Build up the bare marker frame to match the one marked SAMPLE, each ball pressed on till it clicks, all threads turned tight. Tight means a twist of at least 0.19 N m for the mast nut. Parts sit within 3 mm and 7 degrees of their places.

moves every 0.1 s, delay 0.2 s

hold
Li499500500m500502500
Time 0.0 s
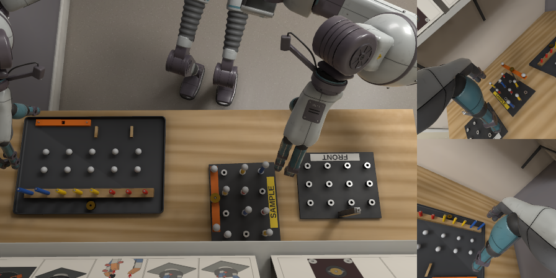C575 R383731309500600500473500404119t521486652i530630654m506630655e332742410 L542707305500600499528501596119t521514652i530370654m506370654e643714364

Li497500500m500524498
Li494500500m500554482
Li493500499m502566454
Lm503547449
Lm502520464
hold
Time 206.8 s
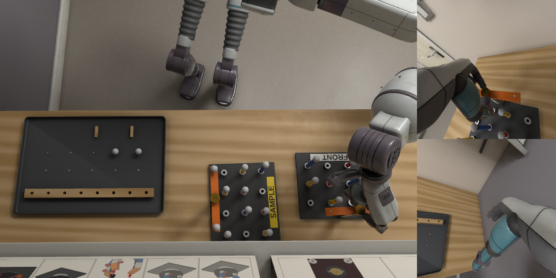C575 R335711323500600500454500411119t521486652i530630654m506630655e325729433 L595751270498600500432498573011t524464633i526420635m509446593e652722379

Lt500502499i500502499
L501499501t500499498i501506498m500500497
L500499500500499499500t500497498m500501496
hold
Li501505498m500500496
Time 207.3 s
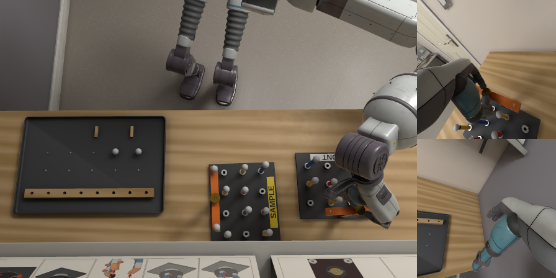C575 R335711323500600500454500411119t521486652i530630654m506630655e325728433 L595751270500600500422500562010t524463632i526421635m509446591e649720373

L499500500500501500500t501496499i501506497m500500496
L499500499500517500500t501496499i501507497m500500496
L499500498500539500500m500500496
L500501499500551501500t501494498i501509497m500500496
L500501499499552501500m500500496
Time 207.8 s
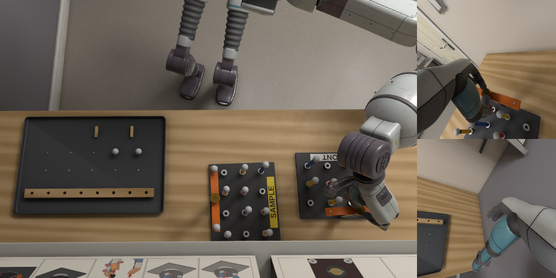C575 R335711323500600500454500411119t521486652i530630654m506630655e325728433 L595751270500600501432500573008t524462632i526422635m509446585e650720375

L499501499499550502500m500499497
L498501499499548502500m500499498
L498501499499546502500m500499498
L498501499499545502500t501497499i501505498m500500499
L498501499499544502500t501500500i500501500m500501501
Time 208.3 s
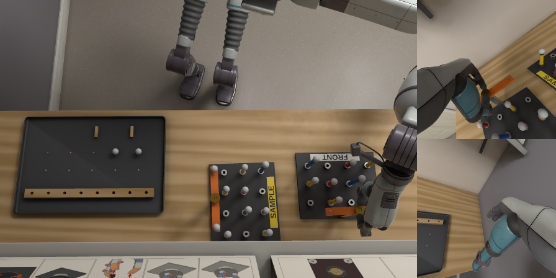C575 R335711323500600500454500411119t521486652i530630654m506630655e325729433 L595750269501600501513499599008t524462632i526423635m509445580e656725389

L498501499499544502500i500499500
L499500499499535501500t500501500i500498500
L499501499500521501500i500498500
L500501499501498501500t499501500i500498500
L501501500501475500500t499504501i499496500
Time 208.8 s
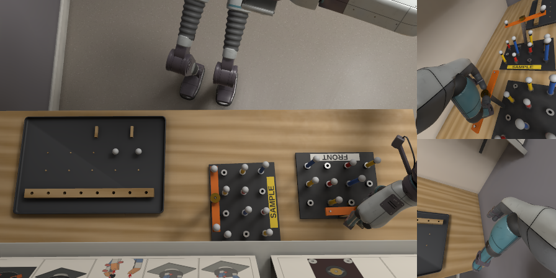C575 R335711323500600500454500411119t521486652i530630654m506630655e325728433 L594751269501600499574500567010t525464632i526421635m509446580e655724387

L501500501500460499500t499505501
L501500502500456499500t500503499
L501500501499456500500t501500500i500498500m500500506
L500500501499455499500m500500508
L501500501500454499500m500500508
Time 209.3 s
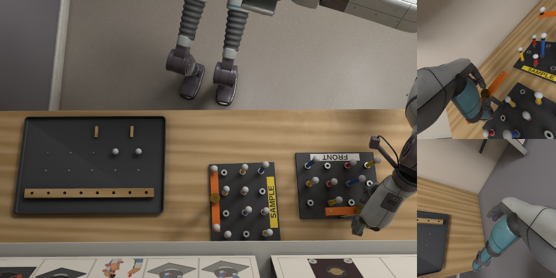C575 R335711323500600500454500411119t521486652i530630654m506630655e325728433 L595751269500600501531499595016t524468632i526417635m509446580e656725390

L500500501500452499500m500500506
L500500501500449498500m500499504
Re499500500 L500500502500454498500m500499503e486486469
L499499501500471498500
L501498501500483498500
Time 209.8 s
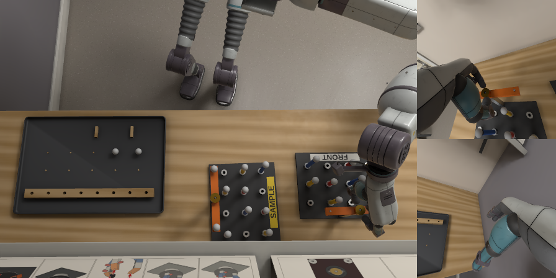C575 R335711323500600500454500411119t521486652i530630654m506630655e325728433 L595751270498600500451499587016t525467633i526416635m509446591e654724383

L501499501500491498500
hold
hold
L500501500
L500502500t500498500i500502500
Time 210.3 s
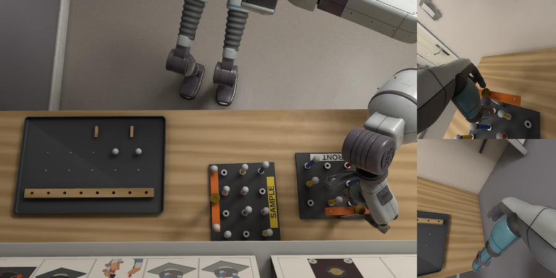C575 R335711323500600500454500411119t521486652i530630654m506630655e325728433 L595751270500600500434500576016t525467633i526416635m509445592e651721378

Lt499495500i500505500
hold
Lt500497500i501505500
Lt500503500i500501500
Lt501496498i501506497m500500498
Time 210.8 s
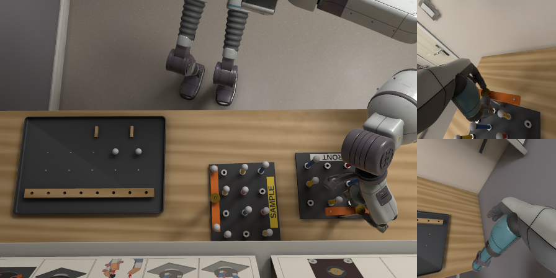C575 R335711323500600500454500411119t521486652i530630654m506630655e325728433 L595751270500600500435500576010t524464633i526420636m509445592e651721377

Lt501489495i502512494m500501496
L500500501t502484493i503516492
Lm500500496
Lt502485494i503517492m500500496
L500499500500501500500m500500496
L500499500500508500500m500500496
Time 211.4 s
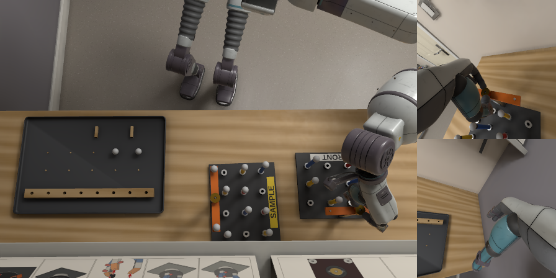C575 R335711323500600500454500411119t521486652i530630654m506630655e325728433 L595751270500600500435500576008t524462632i526422635m509446587e651721378

L500500500500516500500m500500496
L500500500500520500500t501488495i502513494m500500496
L499500499500521501500m500500496
L499500499500521501500t501487494i503515493m500499497
L499500499499521501500t502485493i503517492
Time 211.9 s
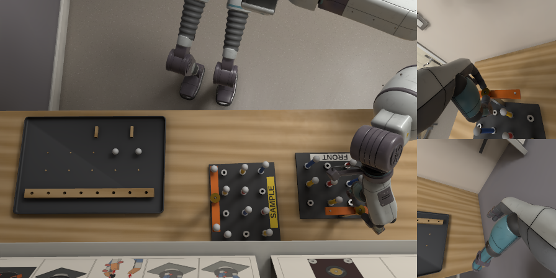C575 R335711323500600500454500411119t521486652i530630654m506630655e325728433 L595751270501600501452500588008t524462633i526422635m509446581e653722381

L499500500499521501500m500499499
L499500500499520501500
L499500500500520501500
L499500499500521501500
L498500499500521500500
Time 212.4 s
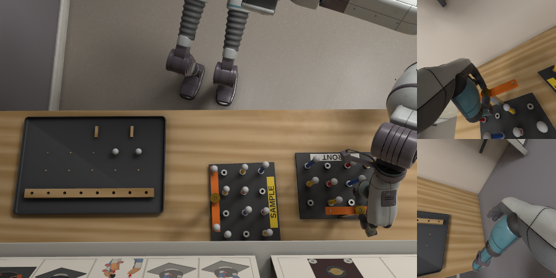C575 R335711323500600500454500411119t521486652i530630654m506630655e325728433 L595751269500600500487500599008t524462632i526422635m509445578e656724388

L498500500499521500500
L498500500499521501500
L499500500500521501500
L499500499500520501500
L498500499500519500500
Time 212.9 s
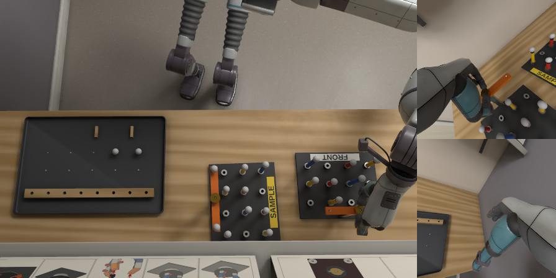C575 R335711323500600500454500411119t521486652i530630654m506630655e325728433 L595751269500600499524500597008t526462632i526422636m509444578e657725391

L499500500500512500500
hold
hold
hold
L500501500500508500500
L500501500500516500500
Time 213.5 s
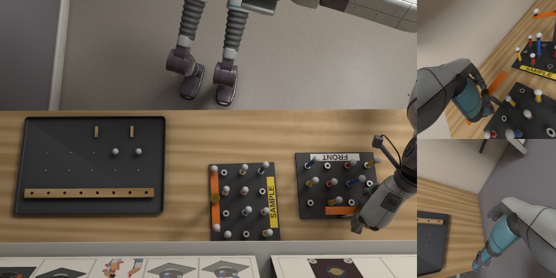C575 R335711323500600500454500411119t521486652i530630654m506630655e325728433 L595751269500600500544500590008t526462632i526423636m509444578e657725390

L500501500500520501500
L500500500500519501500
L500500500500512500500
L500500500500505500500t497485493i503517490
hold
